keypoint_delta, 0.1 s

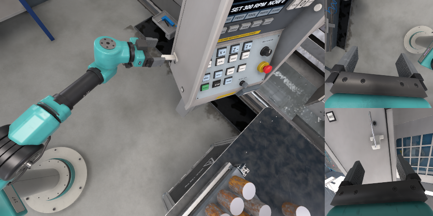R 26 509 404, 91 29 31, -32 1 95, 80. L -572 413 288, 46 89 3, -57 32 -75, 94. Camera 1640, 9 94 32, 100 -9 0

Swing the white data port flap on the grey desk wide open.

R473474490504500488494500514 L500500500
